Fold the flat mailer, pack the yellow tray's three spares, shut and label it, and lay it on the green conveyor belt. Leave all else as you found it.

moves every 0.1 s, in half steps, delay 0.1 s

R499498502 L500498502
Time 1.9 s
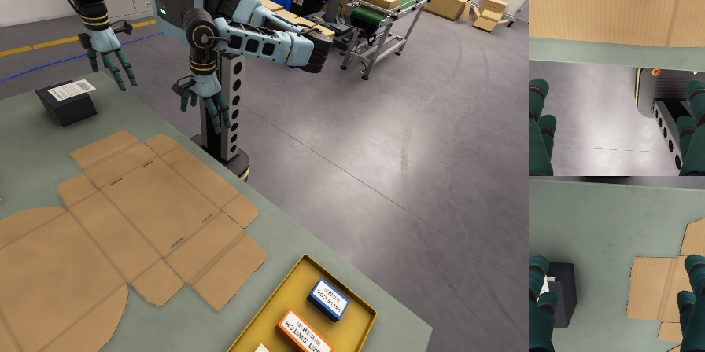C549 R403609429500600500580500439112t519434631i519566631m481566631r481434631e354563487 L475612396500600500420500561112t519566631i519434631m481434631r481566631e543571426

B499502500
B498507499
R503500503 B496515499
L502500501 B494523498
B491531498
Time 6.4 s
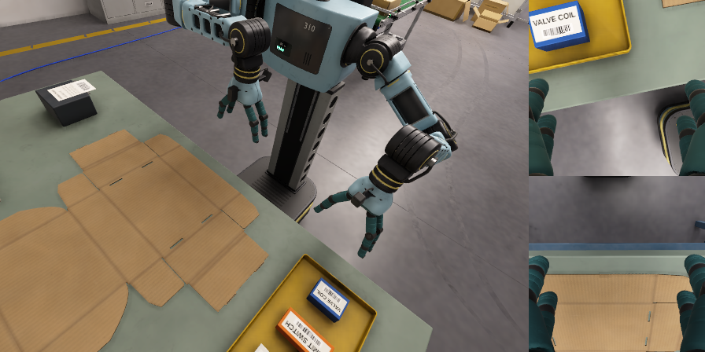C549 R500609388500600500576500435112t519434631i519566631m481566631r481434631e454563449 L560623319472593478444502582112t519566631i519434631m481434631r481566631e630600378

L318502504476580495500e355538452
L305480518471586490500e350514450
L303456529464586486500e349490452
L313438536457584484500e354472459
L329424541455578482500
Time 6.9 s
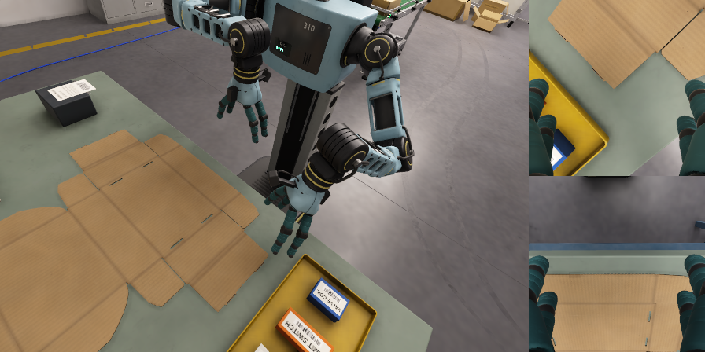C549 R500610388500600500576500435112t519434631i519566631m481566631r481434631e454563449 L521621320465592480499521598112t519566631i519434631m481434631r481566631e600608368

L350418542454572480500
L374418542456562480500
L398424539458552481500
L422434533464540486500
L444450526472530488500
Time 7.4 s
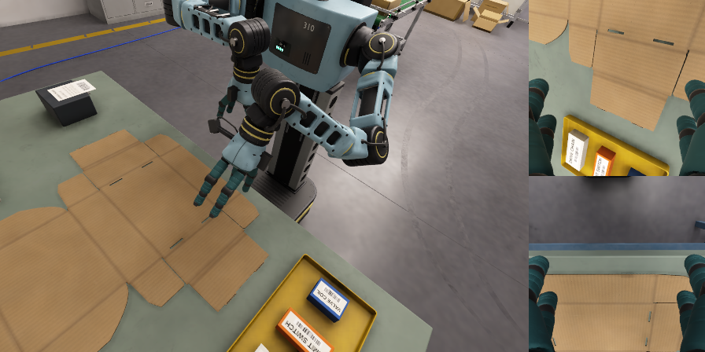C549 R500610388500600500576500435112t519434631i519566631m481566631r481434631e454563449 L493605328467589468547545576112t519566631i519434631m481434631r481566631e575597363

L467466516482518492500
L484482510
hold
hold
hold
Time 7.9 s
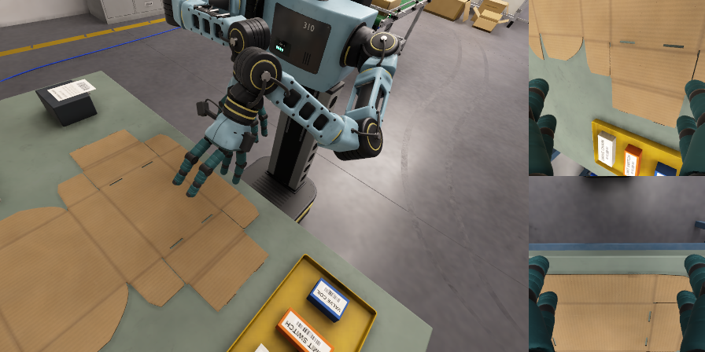C549 R500610388500600500576500435112t519434631i519566631m481566631r481434631e454563449 L487600330468587462557550566112t519566631i519434631m481434631r481566631e569592362

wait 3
L501498504
hold
hold
R494498499498504500500 L501498504
R470492485489524498500e486514512
R420480459473560498500e466532531
R352470439455606494500e449554551 Le500496498
R276462439443646493500e436566575
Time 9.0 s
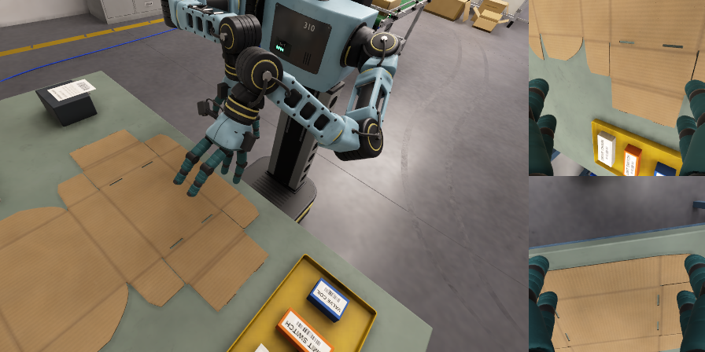C549 R493608384500600492562493422112t519434631i519566631m481566631r481434631e452565450 L487600330468587462556550566112t519566631i519434631m481434631r481566631e569592362

R218464463437672493500e434574592
R194466501437674495500e441572598
R220474534444654499500e454560593
R291482546459614502500e471542569
R381490537476566504500
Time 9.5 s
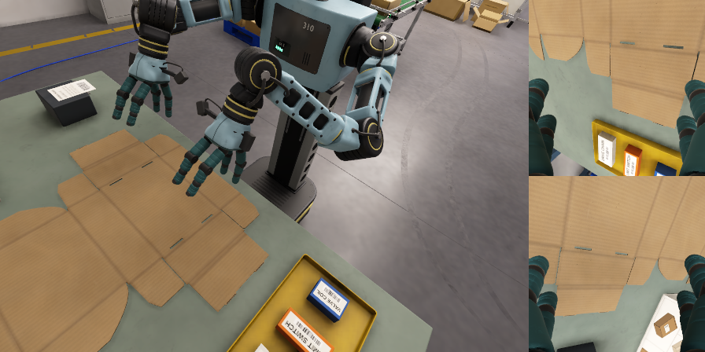C549 R437601379477590463457456421112t519434631i519566631m481566631r481434631e439579468 L487600330468587462556550566112t519566631i519434631m481434631r481566631e569592362

R449494518
hold
hold
hold
hold
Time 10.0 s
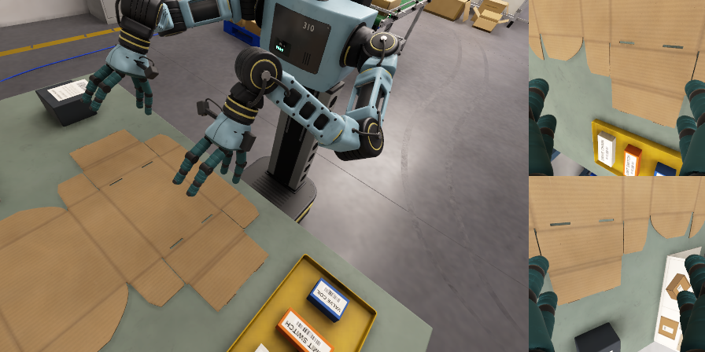C549 R426600382468587462443450434112t519434631i519566631m481566631r481434631e437581474 L487600330468587462556550566112t519566631i519434631m481434631r481566631e569592362

hold
hold
R503498503
hold
R503498503
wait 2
R465522492492502508500t500509500i500491500m500491500r500509500 L496522464492502508500t500490500i500510500m500510500r500490500
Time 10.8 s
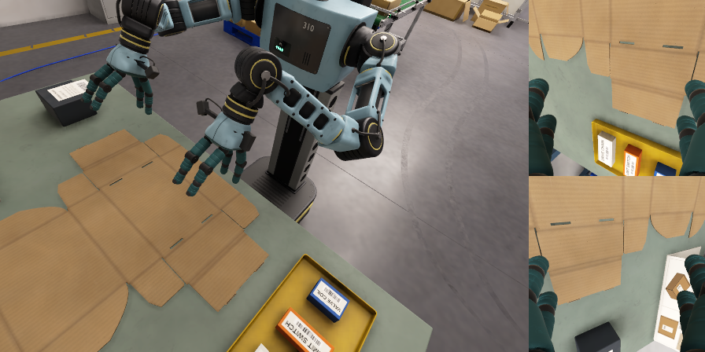C549 R426600382468587462444450434112t519434631i519566631m481566631r481434631e437581474 L487600330468587462556550566112t519566631i519434631m481434631r481566631e569592362

R427546480485502514500t500504501i500494502m500494502r500506502 L488546425485502514500t500496501i500506502m500506502r500494502
R396564471478500520500t500513503i500480504m500480504r500520504 L485564395478500520500t500488503i500520504m500520504r500480504
R388568469476500520500t500504499i500497499m500497499r500503499 L483568385476500520500t500497499i500503499m500503499r500497499
R386570470475500523500t500502499i500500498m500500498r500500498 L485570384475500523500t500498499i500500498m500500498r500500498
R386570470475500523500t500499498i500504497m500504497r500496497 L485570386473500523500t500501498i500496497m500496497r500504497
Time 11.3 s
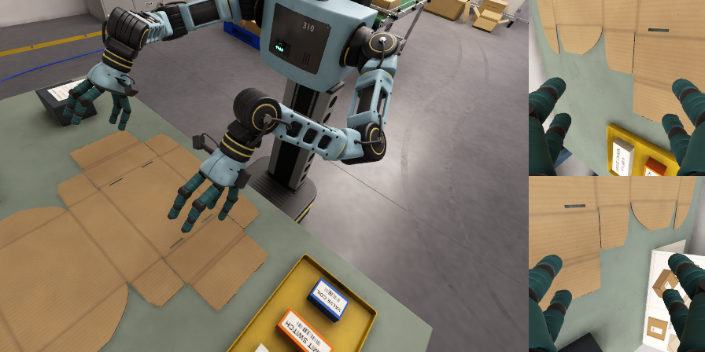C549 R410610377459578453448438441092t519445632i519553633m481553633r481447633e437586477 L484610313459578453551562560092t519555632i519447633m481447633r481553633e573595363

R386570470475500523500t500505501i500492501m500492501r500508501 L485570386473500523500t500495501i500508501m500508501r500492501
R386570470475500523500t500518501i500474501m500474501r500526501 L483570387473500523500t500482501i500527501m500527501r500473501
R390570471475500523500t500504501i500493501m500493501r500507501 L483570387475500523500t500496501i500507501m500507501r500493501
R397570473476500522500t500494498i500507498m500507498r500493498 L485568395474500521500t500505498i500492498m500492498r500508498
R424562481482500519500t500489498m500515498r500485498 L492562424481500515500
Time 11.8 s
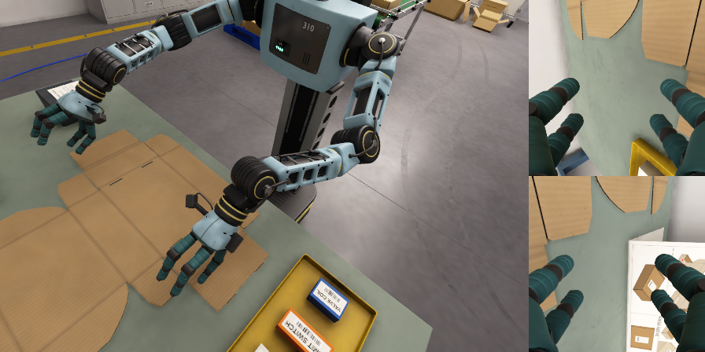C549 R385625369449562441459422453073t519453633i519542633m481542633r481458633e440592475 L479625288448562441540578547072t519547633i519458633m481458633r481542633e571599365

R455554492489500513500 L498554457486500510500t500506499i500489498m500489498r500511498
R482546500494500508500i500505499 L505546485t500502500
R497540505 L506538499
R501526506 L505526503
R506514507 L506514507
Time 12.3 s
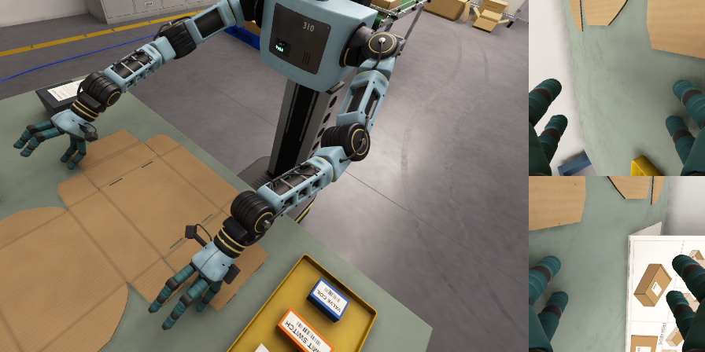C549 R377636367445555437464416459095t519444631i519555631m481555631r481445631e444595469 L478636280445555437536584541095t519556631i519445631m481445631r481555631e566599367

R523504525501500498500e486508534 L523504525502500500500
R543504549505500497500 L542502547503500497500e571534495
R558502568507500494500 L559502566505500495500
R565502575507500494500r500497499 L565502575507500494500t500503499r500502500
R565502575507500494500t500497500 L566502577507500494500r500502500
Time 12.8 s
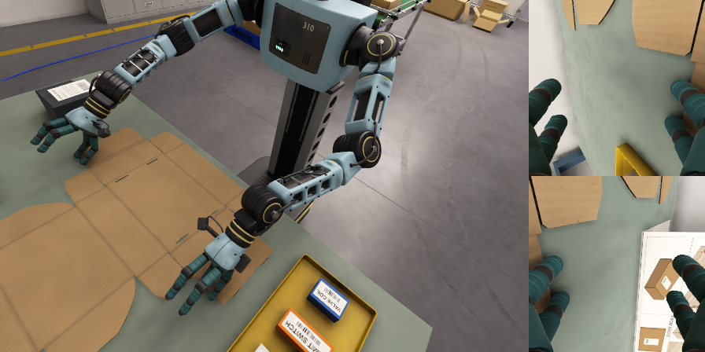C549 R384637375446557438463418457093t519446631i519555631m481555631r481446632e441598479 L485637288446556438537583542093t519554632i519445631m481445631r481554631e575605367

R565504573507500494500t500497500 L565502575509500494500t500503499r500503500
R563504573506498492500t500497500 L563504573509500494500t500503499
R565504573506498492500t500497500 L563504573509500494500
R565504573508500492500t500496499r500497499 L563504573507500494500r500503499
R565504573509500494500 L565504575506500492500
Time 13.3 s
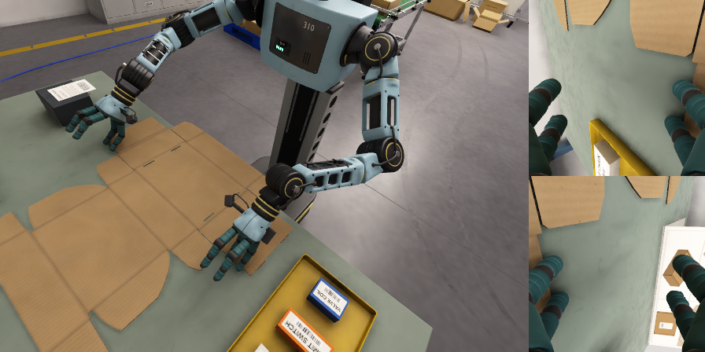C549 R397637390449562440460421453093t519446632i519555631m481555631r481446631e438600497 L498637303449562440540579547094t519555631i519445631m481445631r481554632e594610369

R565504573509500494500t500495499 L565504573508500492500e574490509
R562504571507500494500r500497500 L562504571r500504499
R551504560505500495500t500495499 L551504560507502494500t500503500
R537504545 L537504545
R521504526 L521504526r500504499
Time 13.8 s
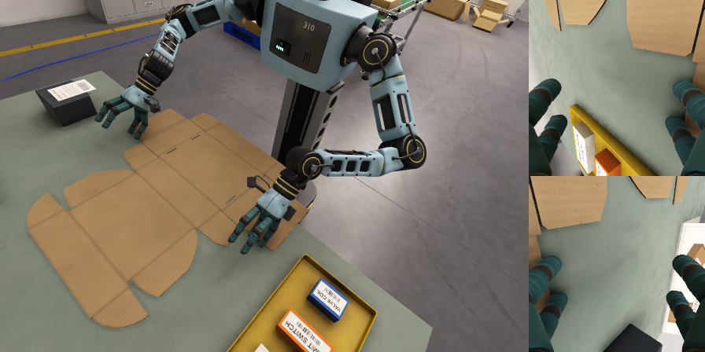C549 R409637404451566443457425450094t519445632i519555631m481555631r481445631e438597511 L511637317451566443543575550095t519555631i519445631m481445631r481555631e610608371

Rt500495498 L509504512502500500500
Rr500497499
hold
Rr500496499
Lt500504499
R522492505503500497500t500511500i500488500m500489500r500510500e495492497 L491492513507500494500r500505499
R558474509507500494500t500512500r500511500 L471476532521498483500
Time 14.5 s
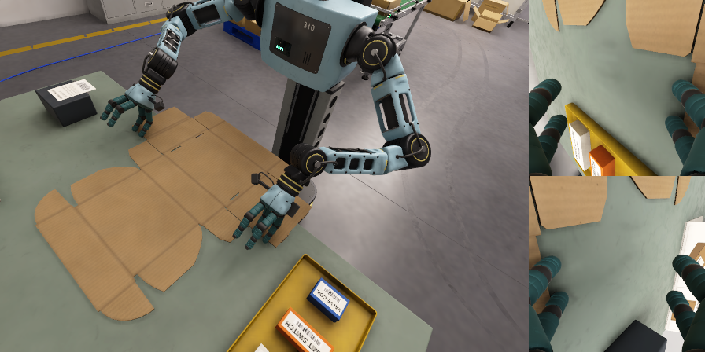C549 R411637406451567444456425450095t519445631i519555631m481555631r481445631e438597514 L512638319451567444544575550094t518555631i519445631m481445631r481555631e612607372

R595466512510500491500t500513500i500488500m500489500r500511500 L451470561532500472500
R623478516510500491500t500512500i500488500m500489500r500511500 L443482588543500463500t500499500r500499500
R640496518510500491500t500511500i500489500m500489500r500511500 L441502605546502460500r500497500
R646506518510500491500t500505500i500495500m500490500r500510500 L441514613547502458500t500497501r500497501
R648508518510500491500t500504500i500495500m500496500r500504500 L441520615549502457500
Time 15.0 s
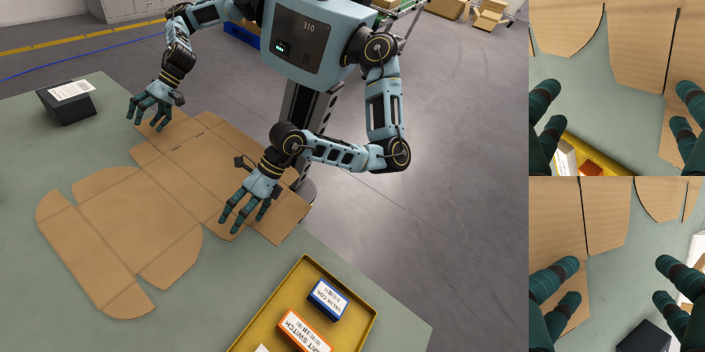C549 R430634409455572448453431446060t519463631i519539631m481540631r481460631e438597513 L504636332466585461555552565097t518557631i519444631m481444631r481558630e595609368

R648510518510500491500t500501500i500498500e516542447 L442520617549500457500
R648510518508500492500t500511498i500483497m500485497r500515497 L447524605544500461500r500499500
R650508518508500492500t500501500i500499500m500498500r500502500 L457532588535500467500
R651508519510500491500i500501500 L472540562527500477500
R651508519510500491500 L487546538517500486500
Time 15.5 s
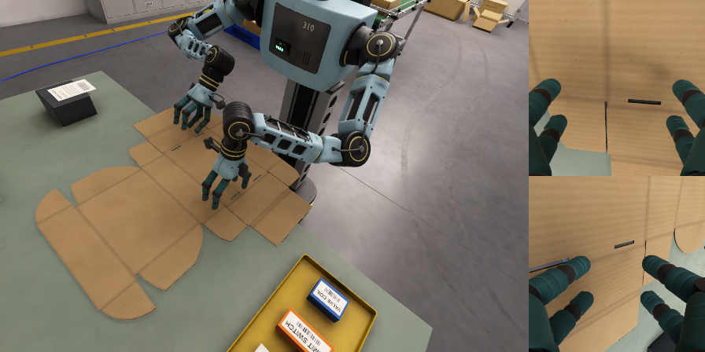C549 R460636413459578452449437441041t519471630i519528630m481529630r481471630e442606502 L492641355493599492565511575095t518555631i519444631m481444631r481556631e569608371

R653508519510500491500m500503500 L494538520
R652508517508500492500e565548404 L500524510503500497500
R646512516508500492500e545508386
R631522514509498494500e522470377
R606538512e516462393
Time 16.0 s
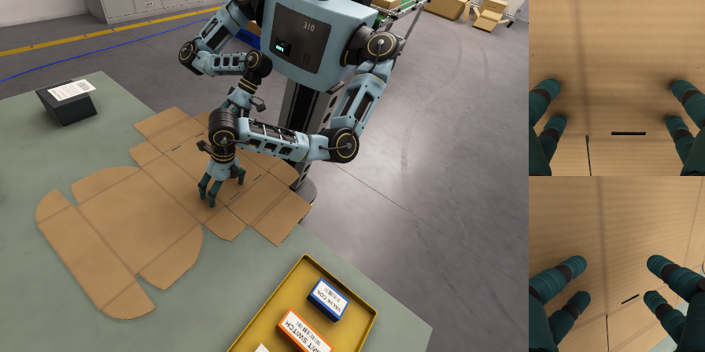C549 R492638417464583457445444438051t519467631i519533631m481533631r481467631e454617483 L490647360500600500565500576095t518555631i519444631m481444631r481555631e564608374

R578556508e521482433 Lt501502499
R547558499e520500471 Lr500501500
R512546483501500498500
R492518473 Li500502501m500502501
R481490472 Lt500501500
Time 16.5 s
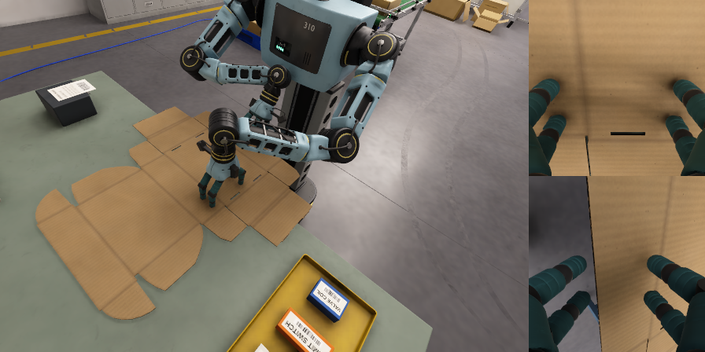C549 R508648417464584460445446436051t519467631i519534631m481534631r481467631e458613469 L490647360500600500565500576096t519556631i519443631m481443631r481555631e564608374

R482466478
R484448483
R484438483
R483436479t500502500i500498500m500498500e488470476 Lt500500501
R479438472t500508500i500491499m500490499r500511499e483456471 Li500503501m500502501
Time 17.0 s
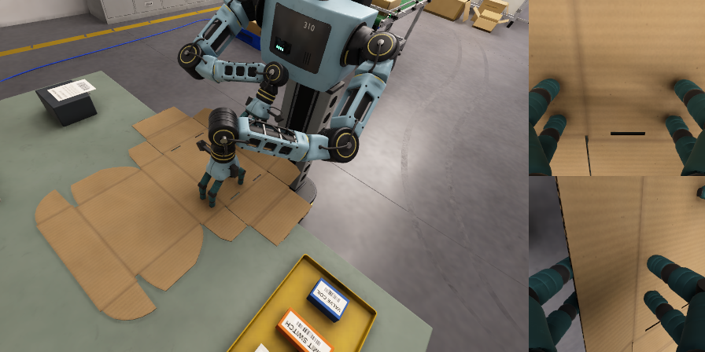C549 R504642413465585460445447435054t519463631i519534631m481534631r481463631e456611467 L490647360500600500565500576097t519557631i519443631m481444631r481555631e563608374

R473442465t500515498i500481496m500481496r500522496e477444471 Lt499499501
R468448460t500522495i500472491m500472491r500532491e472438476 Lr500502500
R463456457t500513497i500484496m500484496r500521495e471434480 Lr500499500
R458464453t500510498i500491498m500491498r500515496e470434487 Lt500495501i500508501m500508501r500492501
R455474451t500504501i500501503m500501503r500506500e473442492 Lt500490502i500515502m500515502r500485502
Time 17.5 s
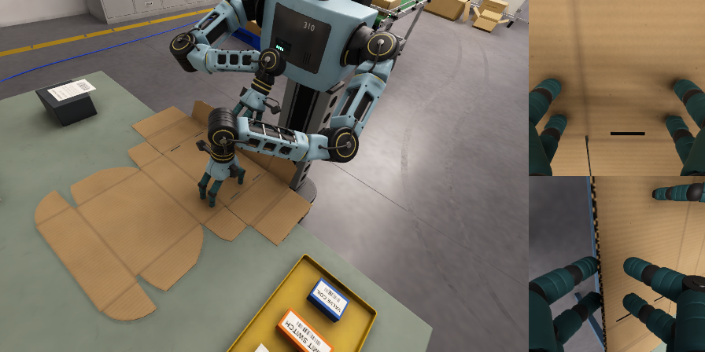C549 R500632407465585460445447435020t518477629i519513626m481513626r481478629e452600462 L490647360501600501565499576096t519557631i519444632m481444632r481555631e563608374

R454486447500500500500t500502501i500504503m500504503r500503501 Lt500487502i500519502m500520502r500480502
R454500447501500498500t500501501i500505503m500505503r500500501 Lt500490501i500515501m500515501r500486502
R454512447503500497500i500504502m500504502r500499501 Lt500497499i500506500m500507500r500495500
R455522449503500497500t500501501i500504502m500504502r500499501 Lt500502499i500499500m500500499r500501500
R458534453501500498500t500501500m500504501 Lt500504500i500496500m500496500r500504500
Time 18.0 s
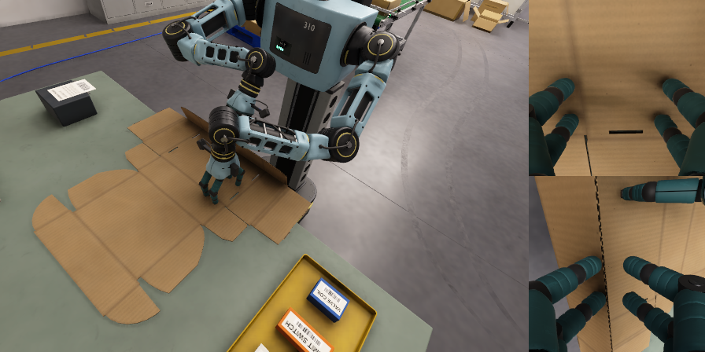C549 R490629396466586461444449435018t518479630i519514629m481513629r481481630e448593462 L490647361500600500565500576075t519547633i519456633m481456633r481545633e564608374

R464544459t500495501i500511502m500511502r500493501 Lt500507499i500489499m500489499r500510499
R472542470t500486500i500518501m500518501r500486501 Lt500507499i500486498m500489499r500513498
R500500500500500500500t500484500 L500500500i500486498r500516498
Rt500482501 Li500489498m500496499r500516498
Rt500484501r500493500 Li500492498r500505499
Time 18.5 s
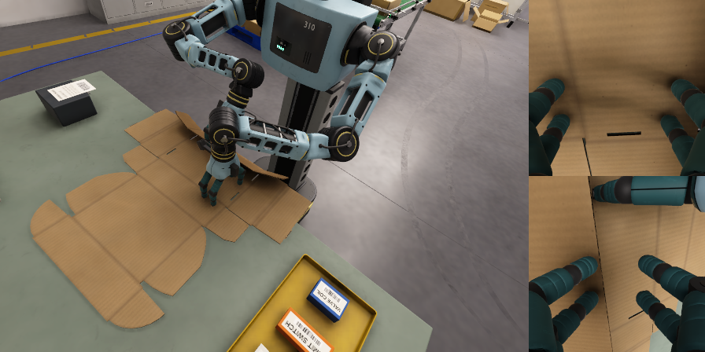C549 R485633389468587462443450434039t519473630i519529631m481529631r481472631e447593463 L491647361500600500565500576094t519555631i519445631m481446632r481554631e563609374

Rt500496501r500494500 Li500501500m500498499r500498500
Rt500504500 Li500504501
R503500503t500507500 Li500505501m500499500
R500506498t500506500r500497500 L502502500
R490520492499500502500t500504500r500501500 L502508500m500501500
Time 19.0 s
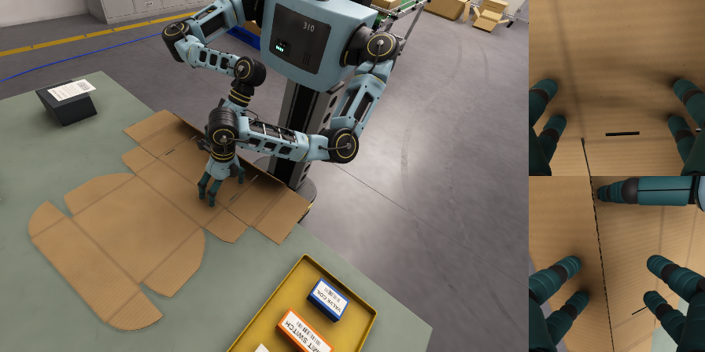C549 R485633390468587462443451434054t518464631i519533631m481533631r481465631e448593462 L490647360500600500565500576097t519556631i519442631m481444631r481557631e564609374

R485528487r500502500 L504510499
R487524491 L502508500i500501500m500501500
Lr500499500
L502508500
Rt500501501 Lt499500500
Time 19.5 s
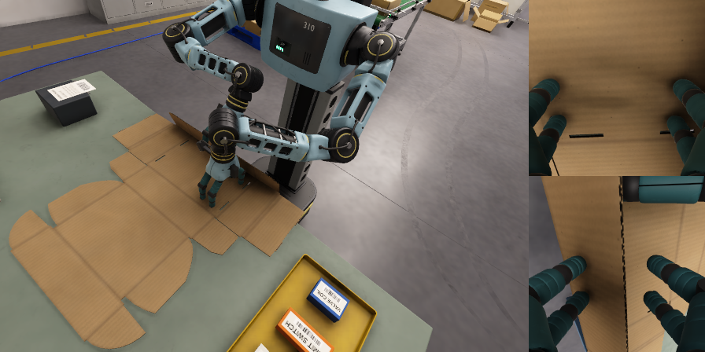C549 R484636388467587462444450434050t518467631i519533631m481533631r481466631e448595463 L490647360500600500565500576096t519556631i519443631m481444631r481556631e564609374

Li500502501r500499501
R498502499 Lm500501501
R500498500t500491501i500508500m500509500r500492500
R505490505t500481500i500515500m500516500r500485500
R511480512t500480499m500514500
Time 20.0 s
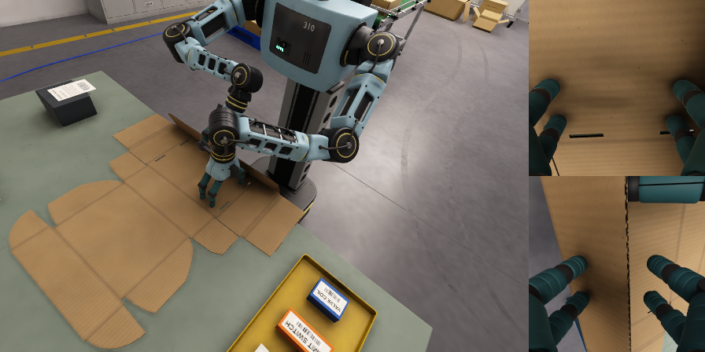C549 R483636388467587462444450434052t519466631i519534631m481534631r481465631e448595463 L490647360500600500565500576096t518556631i519443631m481444631r481556631e564609374

R514472517t500484498r500491500 Li500502500r500498500
R517468519t500495499m500504500 Li500502500m500501500
R517470521t500503500i500502500
R520472522t500506501 Lt500499501i500502500
R522476524e499490494 Lr500497501
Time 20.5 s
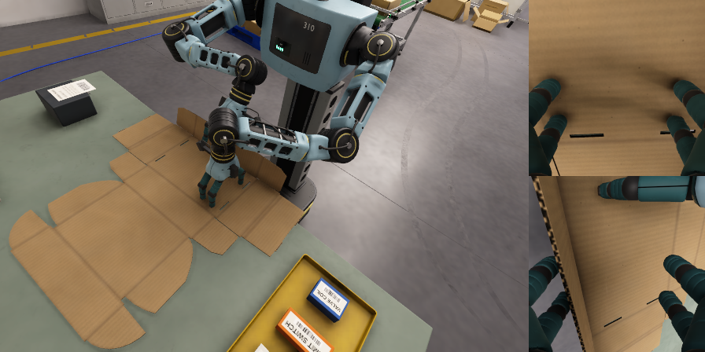C549 R486631392467586462444449434085t519446630i519548631m481548631r481451631e448594463 L490647360500600500565500576096t518556631i519444631m481444631r481556631e564609374

R525480527 L502508501500500500500
R525486527
R525490529e500484492 L505502503
R525496529500500500500e498474490 L508486515
R526500531e495466489 L515470527i500501501m500502501e514494488
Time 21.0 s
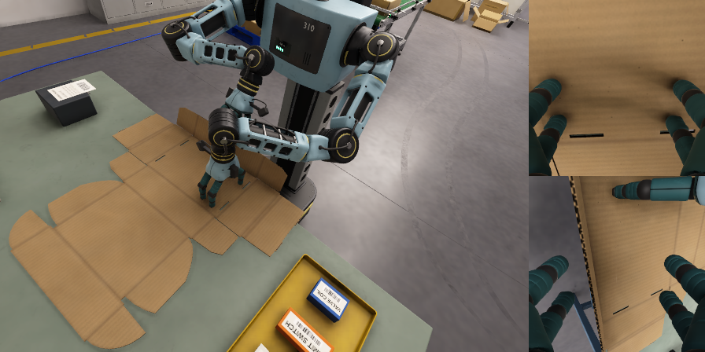C549 R490627396467586462444449434081t519451631i519548631m481549631r481451631e448592462 L490647360500600500565500576095t518556631i519445631m481444631r481555631e564609374

R528504532e495466489 L530466546m500501500r500500501e530490478
R521508538503500497500e491466496 L545474557t500500499i500499500r500501500e545488473
R497512554512500489500e472470527 L552486564m500499500e553486471
R468516571522500482500e454484565 L552498562m500499500r500501499e549484472
R440518582527500477500e441492598 L540512548e538482477
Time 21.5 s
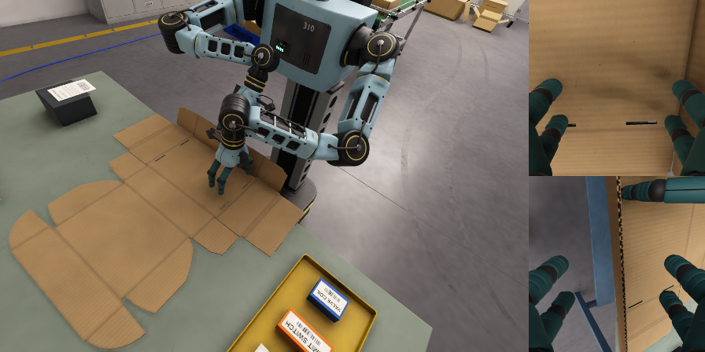C549 R495628404468587463443451434081t519451631i519548631m481549631r481451631e445585461 L497642369499600499565501576094t518555631i519445631m481445631r481555632e571607370

R423518584529500477500 L527524535503500497500t500501500e526484481
R413518583527502477500 L515534519505500497500t500502500e516486488
R409518577524502480500 L509534510e509494494
R413518574519502485500 L505522505
R417518573514500488500
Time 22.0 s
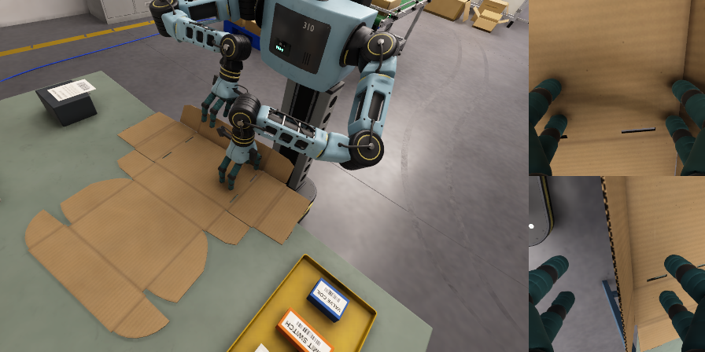C549 R480632421483597480437474427081t519451631i519548631m481549631r481451631e434583485 L502647375500600500565499576094t518555631i519445631m481444631r481555631e577604366

R420518571509500494500
R420516569505500497500 Lt501503500r500501500
R424516568504500499500
R430514562504500499500
R454510542 Lt501504499m500502500
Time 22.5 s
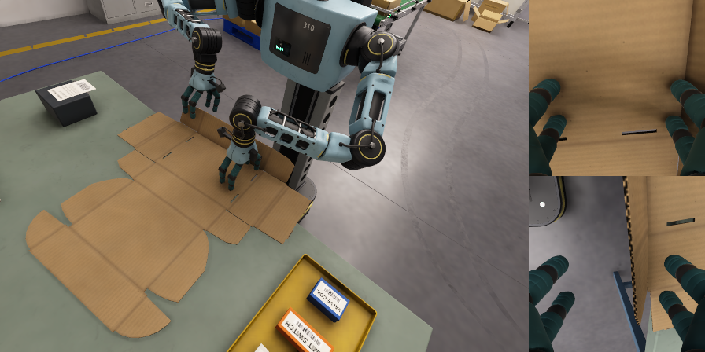C549 R463636436489598486436482425081t519451631i519548631m481549631r481451631e432580511 L502647376500600501565500576094t518554632i519444631m481444631r481555631e577604366

hold
Lt501505499
Lm500502501
Li500501501
Lt500505499
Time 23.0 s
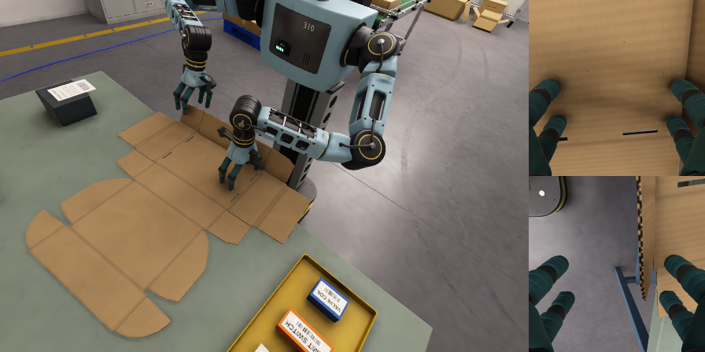C549 R457638442489599488436483425081t519451631i519548631m481549631r481451631e434578519 L502647376500600501565500576094t519554631i519444631m481444631r481556631e577604366

hold
Lt500506499
R500500498
hold
Lt501506498
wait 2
Lr500499500
R502500500 Lt501507499
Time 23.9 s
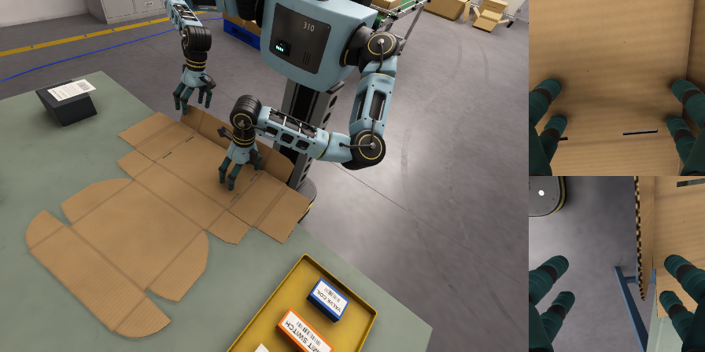C549 R457638441489599488436483425081t519451631i519548631m481549631r481451631e434578519 L502647376500600500565500576094t519555631i519445631m481444631r481556631e577604366

R521502483503496497500
R544508461507490494500
R564514441509486494500
R572516433511484493500
R568520439510486491500 Li500500499
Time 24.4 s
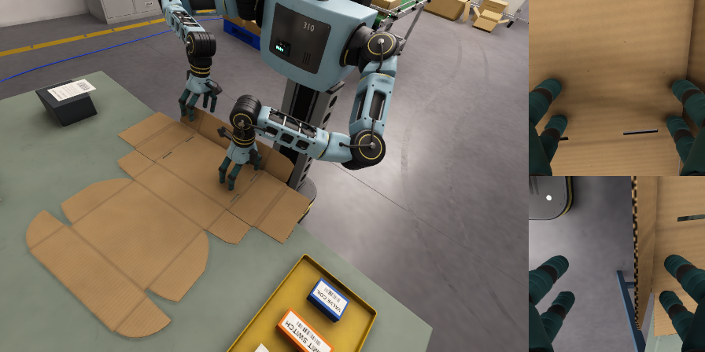C549 R464639435492599491440488421081t519451631i519548631m481549631r481451631e433581510 L502647375500600500565500576094t519555631i519445631m481445631r481556631e577604366

R558526451510490491500 Lt500507498
R545534465508494492500
R535538475508496492500 Li500499500
R527530485507500494500 Lt501507498r500499501
R520518497503504497500 L505510505501504498500
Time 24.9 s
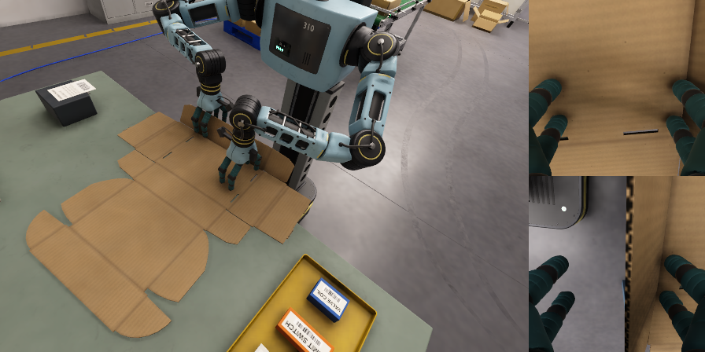C549 R474646426499600499444498417081t519451631i519548631m481549631r481451631e434588492 L502647375500600500565500576094t519555631i519445631m481445631r481556631e577604366

R516506506 L506510507501506498500t501508498
R515502511500506500500 L506510509501506498500
R515502511500506500500 L506510509504506499500t500508498
R515502511500506500500 L506510509504508499500
R515502511500506500500 L506510509
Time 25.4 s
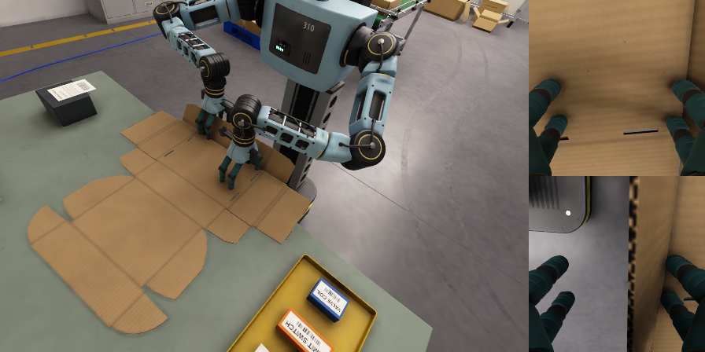C549 R478647427499600499441499419082t519451631i519549631m481549631r481451631e435589490 L502647376500600500567500574095t519555631i519444631m481445631r481556631e577604366

R515502511501506498500 L506510509501508498500m500500501
R515502511501506498500m500499501 L504510509501508498500r500499500
R515502511501506498500i500499501 L505510511t500509498i500500501
R513502511500506500500m500498501 L505510511504508499500
R513502511500506500500i500498501m500497500 L505510511504508499500
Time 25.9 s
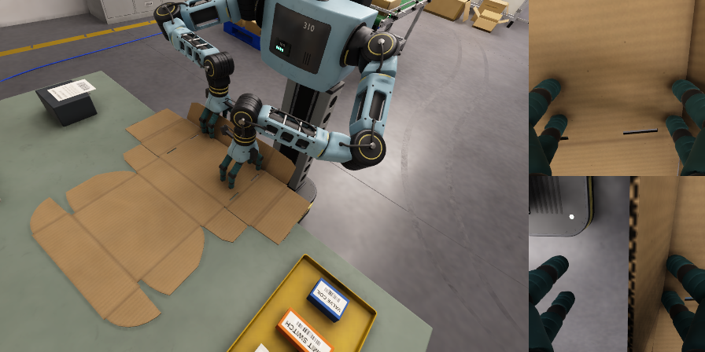C549 R480647428499600499438499422083t519451631i519550631m481550631r481451631e435590490 L503647377501600499570500571095t519555631i519444631m481445631r481555631e577604366

R513502511502506500500 L505510511504508499500
R513502511502506500500m500497500 L504510509503508497500
R511502510 L504510509
Lt500510497
Ri500498500 L503510505503504497500
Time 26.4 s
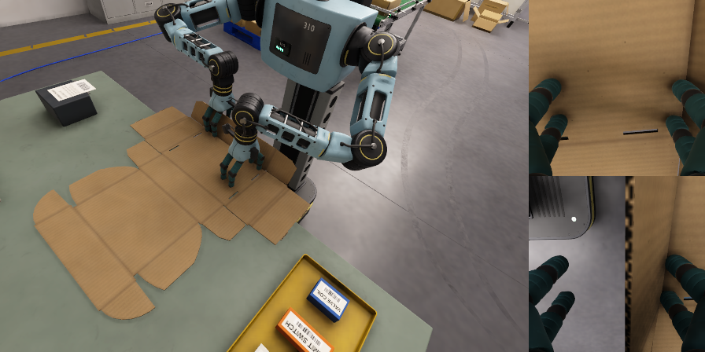C549 R483647430499600499435498424082t519451631i519549631m481549631r481451631e435591490 L503647378500600500573500568095t518555631i519444632m481445632r481555631e578604366

Rm500497500 Li500500499r500499499
Lm500500499
L503510505
R504494501499500502500t500508500i500499500m500499500r500508500 L499506504503498497500
R512472497484500512500t500511500i500501500m500501500r500511500 L489492498502488500500r500500501
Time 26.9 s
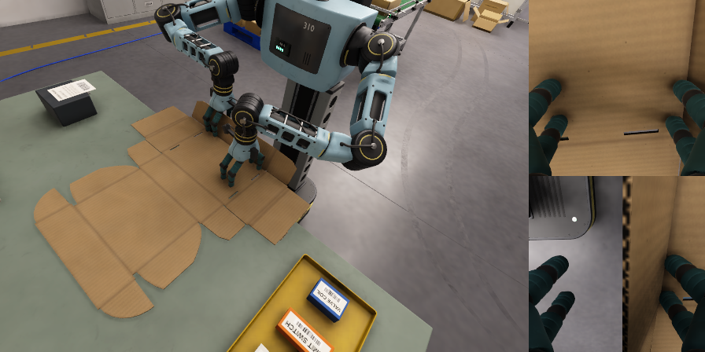C549 R483647430499600499435498424081t519451631i519548631m481548631r481451631e435591490 L503647378500600500574500568095t518556631i519445631m481445631r481555630e578604366

R520450489473498523500t500511500i500501500r500511500 L476480487500480500500
R529442477466498529500t500502500i500498500m500498500r500501500e502484458 L460474470500480500500r500501501
R537448464466498531500t500507499i500483500m500483500r500511499 L449476457500484500500t500495501
R543464455469500526500t500505500i500493500m500493500r500505500 L441486442t500492502
R545476448473500523500i500489500m500488500 L440496440t500492502
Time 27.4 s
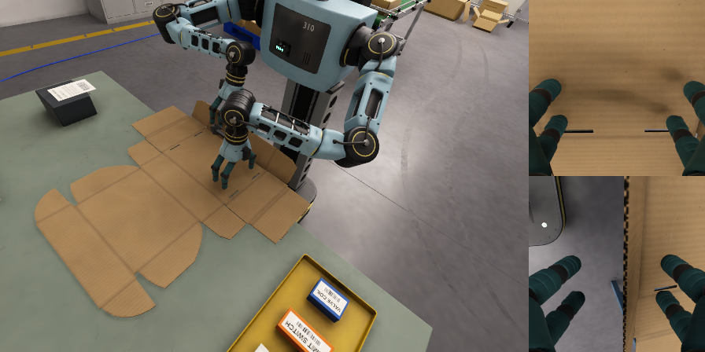C549 R488638426482596480438473427062t519464631i519542631m481541631r481464631e436589484 L496644373501600500565499576101t518562629i519445631m481445631r481556631e572603366

R549484445476500520500t500509499i500489499m500489499r500512498 L448508447
R549486445476500520500t500500499i500499500m500499500r500501500 L460518460t500498501
R551488445476500520500t500498500i500498500m500498500r500499500e547490413 L478532478
R540486445478498518500e539468423 L489536490
R517478451i500499500e519462452 L500526498
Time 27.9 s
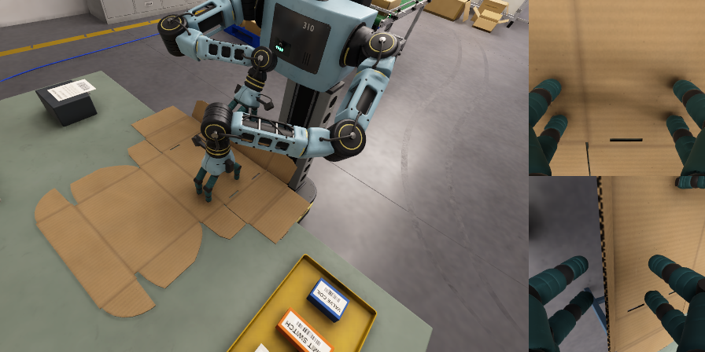C549 R497634413468587463443451433051t519467631i519535631m481534631r481469631e444590466 L487647363501600501564499576095t518556631i519445631m481445631r481556631e563599368

R489474455e502466483
R469474456498500500500 L500520500i500499501m500499501r500499500
R460478454
R460484452
R458494453t500501500 L502520500500500500500
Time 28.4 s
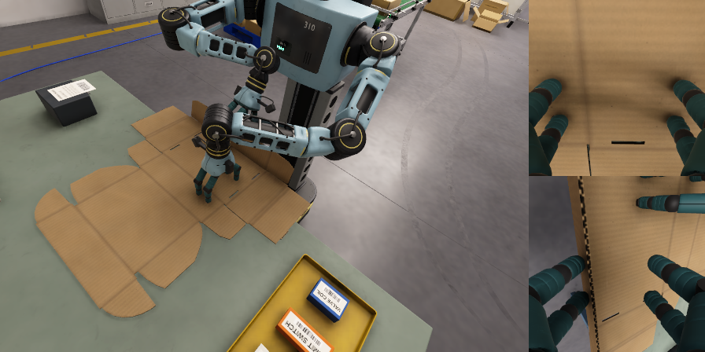C549 R494629404465584460445446435053t519465631i519534631m481534631r481466631e446584460 L487647363500600500564500577095t518556631i519445631m481445631r481556631e563600368

R457504451501500498500 Lm500498500
R458514453503500497500t500501500r500501500
R460522454503500497500t500504499i500494499m500494499r500506499 Lr500498501
R463530457501500498500t500507499i500490499m500490499r500510499 Li500498500
R466540463i500490498r500511498 Lm500497500
